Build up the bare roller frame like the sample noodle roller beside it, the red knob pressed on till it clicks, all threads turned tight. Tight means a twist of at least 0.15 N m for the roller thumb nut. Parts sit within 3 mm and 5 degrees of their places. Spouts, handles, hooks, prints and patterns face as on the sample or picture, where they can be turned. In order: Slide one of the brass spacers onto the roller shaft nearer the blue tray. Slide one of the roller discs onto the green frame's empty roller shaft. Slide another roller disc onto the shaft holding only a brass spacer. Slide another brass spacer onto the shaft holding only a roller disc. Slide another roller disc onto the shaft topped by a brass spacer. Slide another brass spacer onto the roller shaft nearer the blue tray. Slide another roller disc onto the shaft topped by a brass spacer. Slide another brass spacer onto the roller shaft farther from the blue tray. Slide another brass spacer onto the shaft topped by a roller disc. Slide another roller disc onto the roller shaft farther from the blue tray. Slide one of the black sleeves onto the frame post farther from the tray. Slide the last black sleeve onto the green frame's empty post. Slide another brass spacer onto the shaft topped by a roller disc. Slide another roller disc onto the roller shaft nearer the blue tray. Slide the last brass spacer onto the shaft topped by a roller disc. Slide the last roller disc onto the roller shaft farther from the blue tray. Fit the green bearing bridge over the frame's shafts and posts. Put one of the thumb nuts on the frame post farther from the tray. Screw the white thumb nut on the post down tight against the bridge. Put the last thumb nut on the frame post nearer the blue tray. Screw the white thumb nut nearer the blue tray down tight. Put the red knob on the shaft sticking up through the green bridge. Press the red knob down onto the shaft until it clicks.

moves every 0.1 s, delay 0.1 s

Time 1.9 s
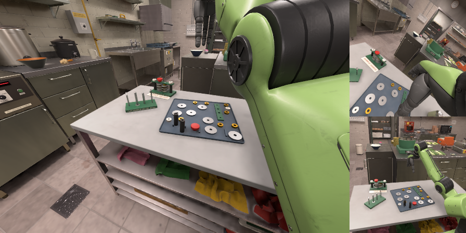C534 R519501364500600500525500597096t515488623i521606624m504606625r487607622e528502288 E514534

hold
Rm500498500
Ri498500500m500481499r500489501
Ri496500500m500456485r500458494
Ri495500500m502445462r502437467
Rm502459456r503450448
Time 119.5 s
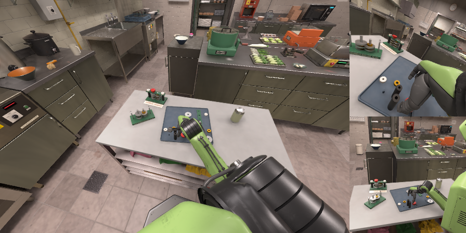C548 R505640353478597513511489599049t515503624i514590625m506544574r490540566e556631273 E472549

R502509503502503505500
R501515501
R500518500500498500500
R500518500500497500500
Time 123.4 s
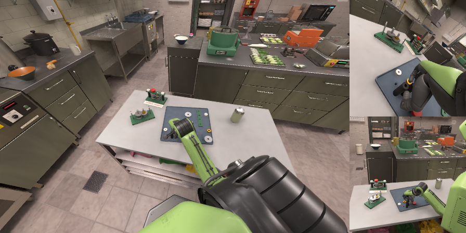C548 R497646350503600505469496595015t518526606i517568607m507544574r490540566e542634273 E472549

R498499497500494496500
R499499497500494496500
R499499498501495497500
R498499498501494497500
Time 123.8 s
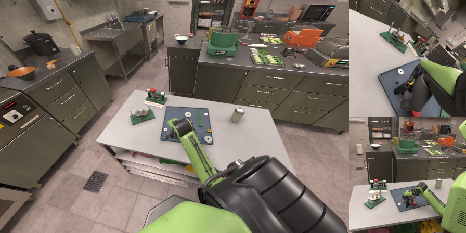C548 R497646349508599506461498592015t518526606i517568607m507544574r490540566e540634273 E472549

R498499497500494496500
R498499498500495497500
R499500498501495497500
R499500498501496498500
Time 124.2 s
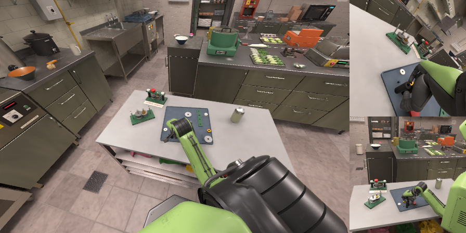C548 R496645348513599508452499588015t518526606i517568607m507544574r490540566e539634272 E472549

R499499498500497498500
R499499499500497498500
hold
hold
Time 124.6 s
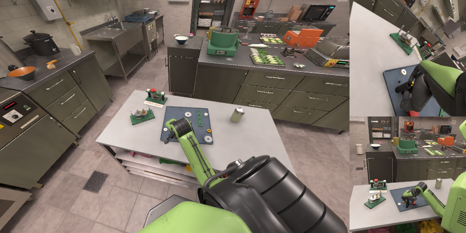C548 R496645347515598509449500586015t518526606i517568607m507544574r490540566e538634272 E472549

R499501500498507504500
R499501500496513508500
R499501500497510506500
R499501500t500504500i500496500
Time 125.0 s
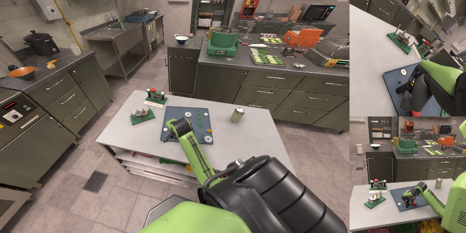C548 R496646347509600504459500591015t518526606i517568607m507544574r490540566e539634272 E472549

R499502500t500505500
R499503500500499500500i501495500
Ri501495500
R500501500t500502500
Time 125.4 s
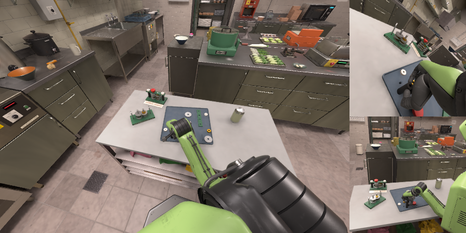C548 R495647347508600503459500591008t518530606i518563607m507544574r490540566e538634272 E472549

Rt500501500i499500500
Rt500500499i500499499
Rt500502498i500496498m500500497r500500497
Rt500504497i501494497
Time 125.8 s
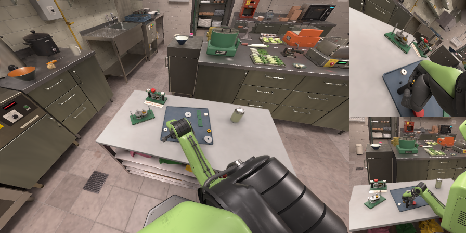C548 R495647347508600503459500591007t517531606i518561607m507544573r490540565e538634272 E472549

Rm500500497r500500497
Rt500506498i501493497m500500497r500500497
Rm500500497
Rt501506498m500500497r500500497
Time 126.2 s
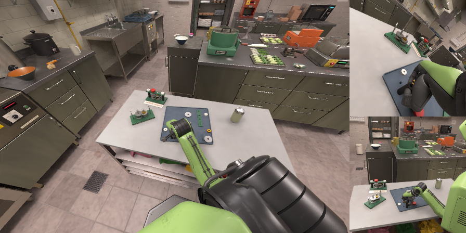C548 R495647347508600503459500591005t517532606i518561607m507544570r490540561e538634272 E472549

Rt501503499i501494498m500500497r500501497
Rt501502499i501495498m500500497
Rt500502499m500500497r500501498
R500499500m500501498r500501499
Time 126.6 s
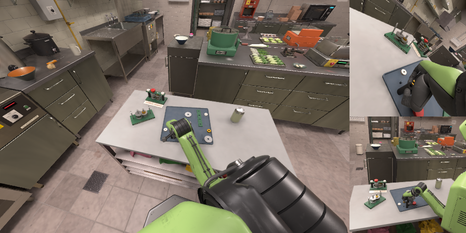C548 R495647347508600503459500591005t518532606i518561608m507544566r490541558e538634272 E472549

R498494501r500501499
R495488503500499500500
R486483507500496500500m500500499r500501499
R475480513500493500500
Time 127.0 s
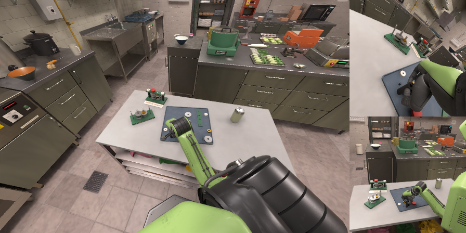C548 R494643348508600504458500591006t518532606i518561608m507545564r490542557e534634276 E472549

R463478520500489500500
R453478524500486500500t500503499i501494498
R448479527500485500500
R445479528500486500500t500504498i501494497m500501499
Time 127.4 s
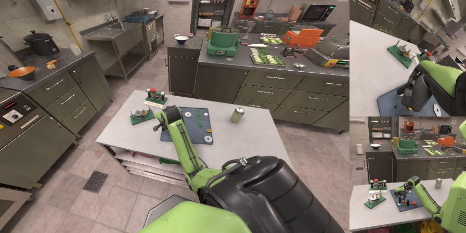C548 R474633359507600505440500580006t518532606i518561608m507544563r490543556e515628288 E472549

R444480528500487501500i501493496
R444482528501488501500t499506497
R444484529501489501500t500506497i502492496
R445486528500491500500
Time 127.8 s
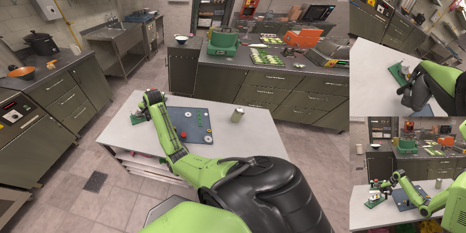C548 R452626370506600506428500569006t518532606i518561608m507545562r490543556e497614301 E472549

R451488524500493501500
R459492520501496501500
R470497515501497501500
R479502511
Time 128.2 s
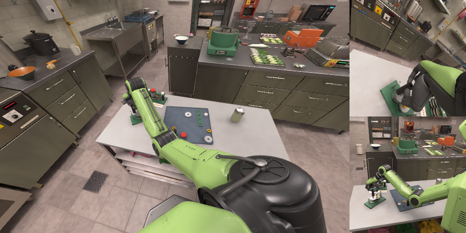C548 R432621380506600506422501562006t518532606i519561608m507545562r490543556e488599310 E472549

R488505506
R495505502
R498503501
hold
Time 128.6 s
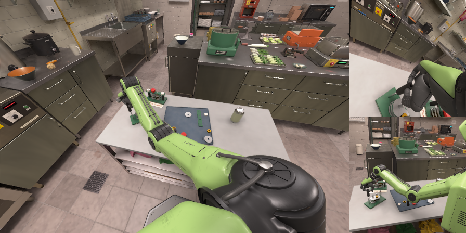C548 R428623383505600507421500561006t518532606i519561608m507545562r490543556e486596311 E472549

R500500500
hold
hold
R500500499501499500500
R500501499502498500500
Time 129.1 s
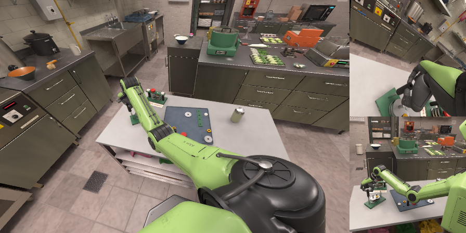C548 R428623383505600507421500561006t518532606i519561608m507545562r490543556e486597310 E472549

R500501500503498500500
R500501500503498500500
R501501499503498500500
R501501499503498500500
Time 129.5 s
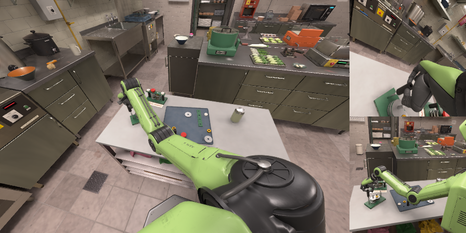C548 R428623383505599512419497558006t518532606i519561608m507545562r490543556e487599309 E472549

R500502499
R499502500501499500500
hold
R500502501501500500500
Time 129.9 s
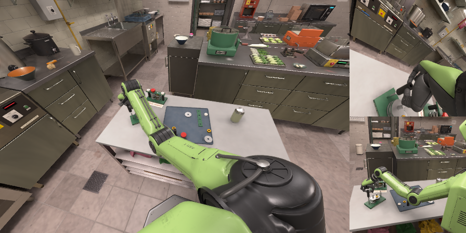C548 R428624383504599514418496557006t518532606i519561608m507545562r490543556e487600308 E472549

R500502501
R500502501
hold
R500502500
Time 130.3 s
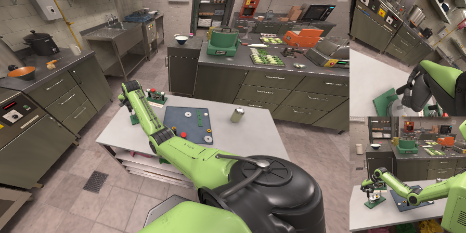C548 R428625383504599514418495557006t518532606i519561608m507545562r490543556e487600308 E472549

R500503500
R500504499
R500504499
R500504500
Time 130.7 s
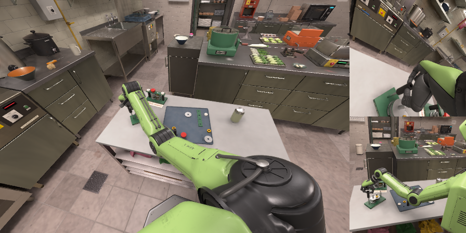C548 R428626383504599514418495557006t518532606i519561608m507545562r490543556e487601308 E472549

R500503500
hold
hold
hold
R500505500
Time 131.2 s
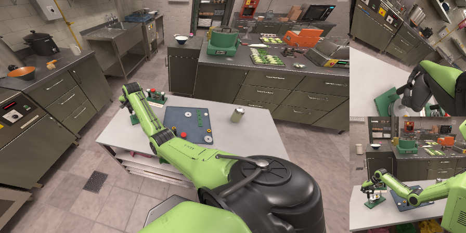C548 R428627383504599515418495557006t518532606i519561608m507545562r490543556e488601308 E472549

R500510500
R500516500500501500500
R500518500
R500520500
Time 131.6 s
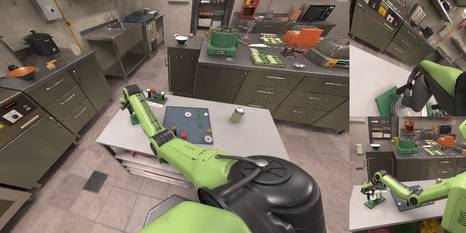C548 R428632383504599514418495557006t518532606i519561608m507545562r490543556e488603307 E472549

R500519500
R500516500
R500513500t501504498i501494496
R500507500t500501499i500498499
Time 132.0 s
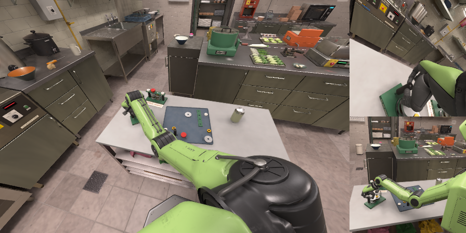C548 R428640383504599514418495558006t518532606i519561608m507545562r490543556e489604306 E472549

Rt500499500i500501500
R500500500t500497500i500502500
Rt500496500i500503500
Rt500496501i500503500
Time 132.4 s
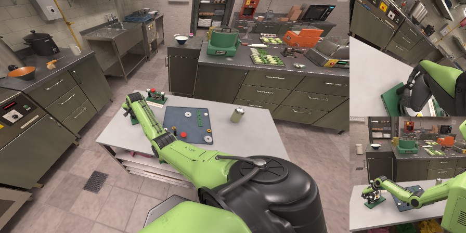C548 R428641383504599515418495558009t518530606i519562608m507545562r490543556e489604306 E472549

Rt499499500i499503500m500499502r500499502
Rt499500500m500498507r500499505
Rm500498507r500498506
Rm500499507r500498506
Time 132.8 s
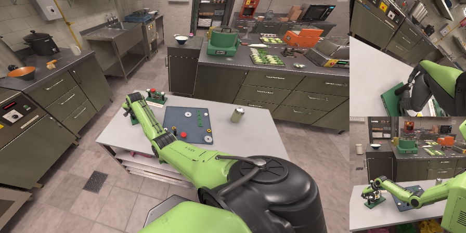C548 R428641383504599515418495558012t518528607i518566608m507544567r490542560e489604306 E472549

Rm500500503r500499504
Rm500500503
Rm499500504r500500501
R500500500m499501504
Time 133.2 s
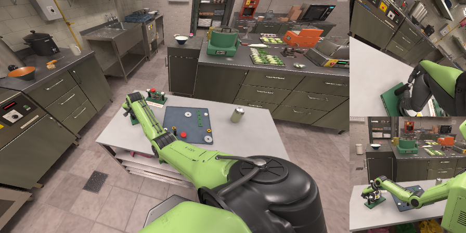C548 R428641383504599515419495558011t517528607i518566608m506543572r490540565e489604306 E472549

R501494500
R503487499
R511479495499502501500i499500500
R523476490498504501500t500498500i499502500m500500499r500500501
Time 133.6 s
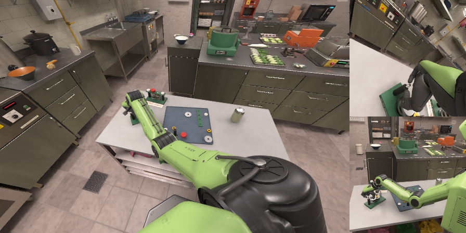C548 R430636382504599514419495559012t517528607i518566608m506544575r490540565e490605305 E472549

R539484484498507501500
R553494478497510501500
R560501475496513501500
R562503474496516501500
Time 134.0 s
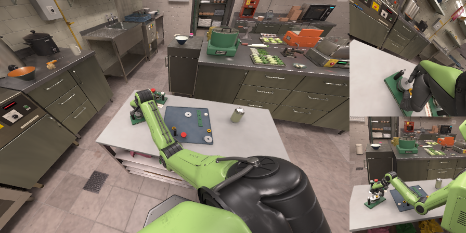C548 R450632373504599510429496570015t518526607i517568608m506544574r490540566e500618298 E472549

R563505473496518501500
R563506473496519501500m500500501
R562507474497521502500
R561508475497523502500
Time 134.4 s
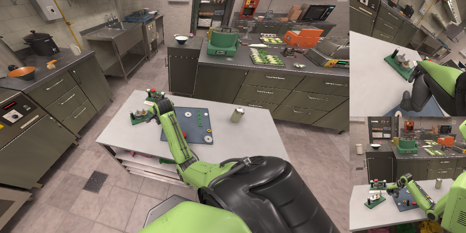C548 R477634361502600504452497587015t518526607i517568608m506544574r490540566e519629288 E472549

R555509477497522502500
R547509481498519501500
R535510486498515501500
R523510491499510501500
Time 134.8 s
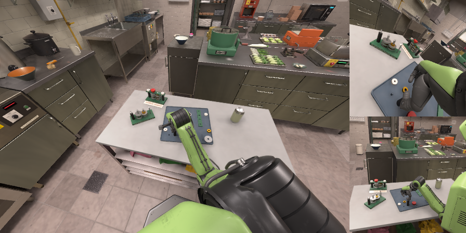C548 R497638352500600501478499598015t518526607i517568608m506544575r490540566e539632281 E472549

R512508496499505500500
R506506499
R502504500
R501502500500500500500
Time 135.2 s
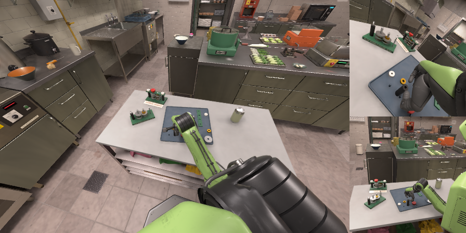C548 R500641351500600500483500599015t518526607i517568608m506544575r490540566e543633278 E472549

R500500500
hold
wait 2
R499503501
R498506502500499500500
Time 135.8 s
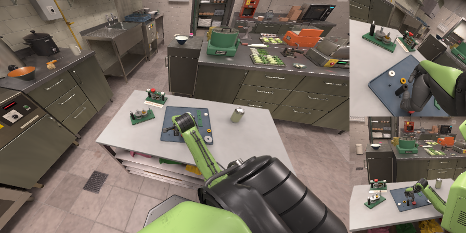C548 R500641351500600500483500599015t518526607i517568608m506544575r490540566e543633278 E472549

R498508502
R499508501500499500500
R499508501
R499507500t500505500i501495500
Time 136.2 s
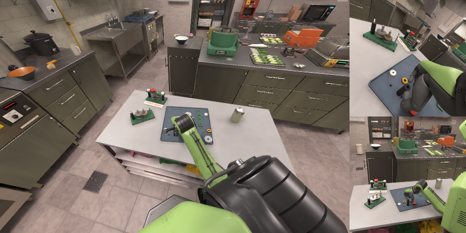C548 R500644352500600500481500598015t518526607i517568608m506544575r490540566e543633277 E472549

R500506500
R500504500i501494500
R500502500t500502500i500494500
Ri500494500
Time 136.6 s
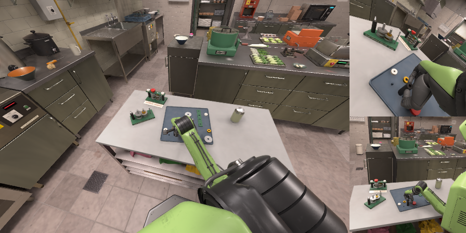C548 R499646352500600500481500598008t518530607i518563608m506544575r490540566e543633276 E472549

R500501500t500498499i500499499
Rt500501498i500497497m500500499r500500499
Rt501505497i501495496m500500497r500500497
Rt501507497i501494497
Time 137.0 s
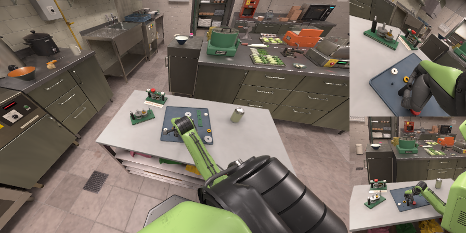C548 R500647352500600500481500598007t517530606i518560607m506544574r490540565e543633276 E472549

R500498500m500500497r500500497
R498493501t500506497i501492497m500500497r500500497
R496487504500499500500m500500497
R489482511500498500500t500506497m500500497r500500497
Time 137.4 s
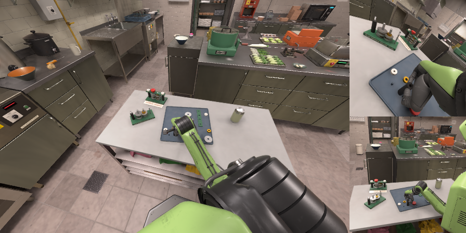C548 R499644352500600500481500598005t518532606i518560608m506544569r490540561e542633278 E472549

R480478519500496500500m500500497
R471476529500494500500m500500497r500501497
R463475536500492500500
R458475540500490500500m500500497r500501498
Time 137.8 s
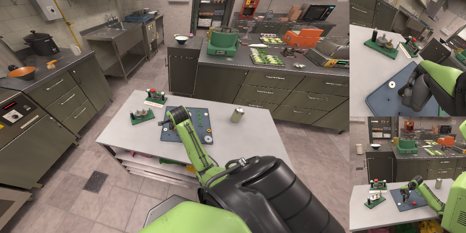C548 R487634364500600500473500596005t518532606i518560608m506544566r490541558e527628292 E472549

R457476542500490500500
R457478543500491500500
R457481542501492500500m500501499r500501499
R461485537501493501500
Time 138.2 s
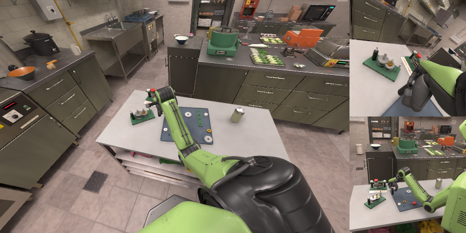C548 R470625381501600499461501592005t518532606i518560608m506544564r490542556e510614308 E472549

R467489532501495501500
R475494524501497501500
R483499517501498500500
R491504510
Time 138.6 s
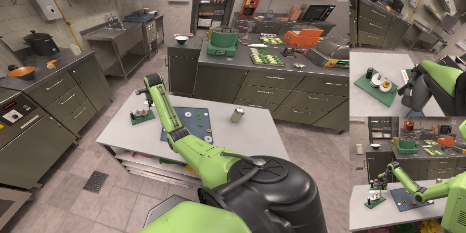C548 R457621393500600499454501589005t518532606i518560608m506545563r490543556e502603316 E472549

R496505504
hold
R500501500501500500500
hold
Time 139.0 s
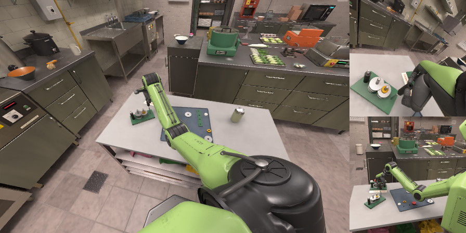C548 R455622395500600500453500588005t518532606i518560608m506545563r490543556e502603316 E472549

R500500500500500500500
hold
R500501500500499500500
R500503500501498499500
R500504499501498499500
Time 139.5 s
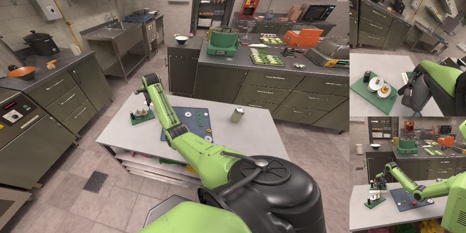C548 R456623395501600501452500588005t518532606i518560608m506545563r490543556e502603316 E472549

R499504499501498499500
R499503500
R500502501
R500501501
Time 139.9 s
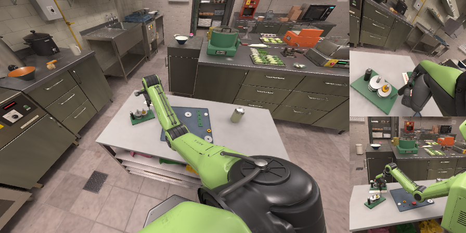C548 R455625395502600502450499587005t518532606i518560608m506545563r490543556e502603316 E472549

R500501501
R500502501
R500502500
R500503500
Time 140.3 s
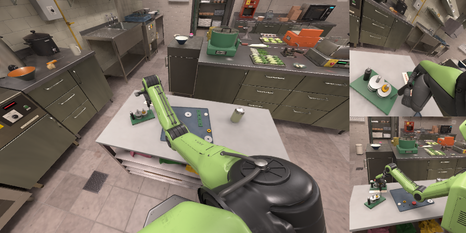C548 R455625396502600502451499587005t518532606i518560608m506545563r490543556e502603316 E472549

R500504499
R500505499
R500504500
R500502500
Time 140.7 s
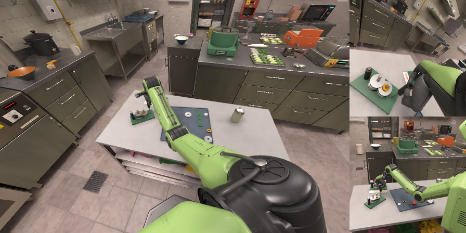C548 R455627395502600502451499587005t518532606i518560608m506545563r490543556e502604315 E472549

hold
hold
R500504500
R500509500
R500514500
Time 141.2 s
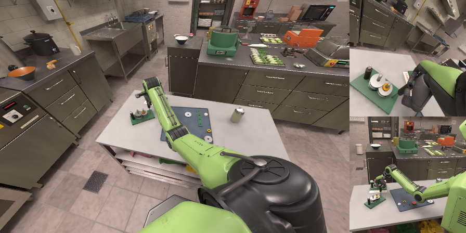C548 R455629395502600502451499587005t518532606i518560608m506545563r490543556e503605315 E472549

R500516500
R500517500
R500517500
R500517500
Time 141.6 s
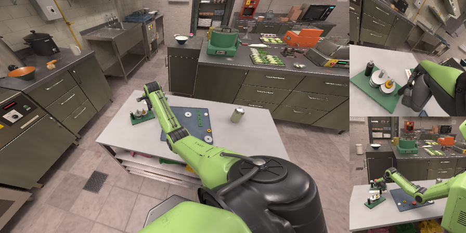C548 R455636395502600502451499587005t518532606i518560608m506545563r490543556e503607313 E472549

R500517500
R500515500
R500512500t499504498i501493497
R500506500t500501499i501498499
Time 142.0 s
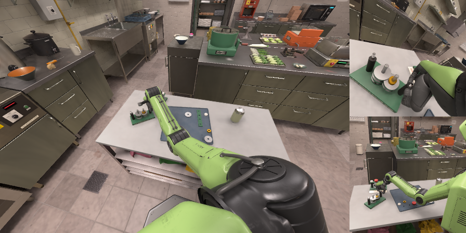C548 R455643395502600502451499587005t518532606i518560608m506545563r490543556e504608312 E472549

Rt500499500i500501500
Rt500497500i499502500
Rt500496500i499503499
Rt500496501i500504499
